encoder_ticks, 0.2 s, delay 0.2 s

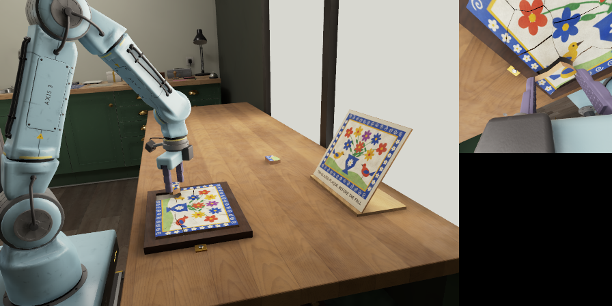R joints -26 14 5 127 -14 46 49, 378 184 53, 0 0 -100, -47 -88 0, 59. Torso joints 375. Base. Camera 358 -698 397, 18 94 -30, 98 -20 -5
1754,2203,2104,3495,1890,2567,2600,59,375,0,0,2048

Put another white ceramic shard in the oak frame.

1755,2209,2104,3498,1892,2558,2602,54,375,0,0,2048
